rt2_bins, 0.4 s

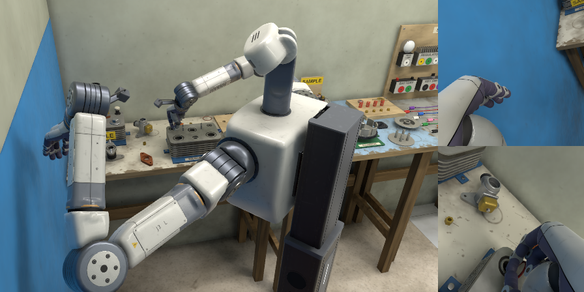R 596 -223 82, -1 0 -100, 87 -50 0, 0, tips 17 40 106, 20 50 108, 7 45 63, -10 43 57, -22 42 51. L 366 389 339, 0 0 -100, -100 4 0, 96, tips 15 12 123, 21 -106 124, 4 -106 125, -13 -107 122, -28 -104 102. Base. Camera -361 863 879, 48 -71 -52, -82 -58 3

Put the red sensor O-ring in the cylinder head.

0 128 128 125 128 128 128 255 128 128 128 128 128 128 128 128 128 127 128 127 128 128 128 128 128 128 128 128 128 0 128 128 128 128 128 128 128 128 128 128 128 128 128 128 128 128 128 128
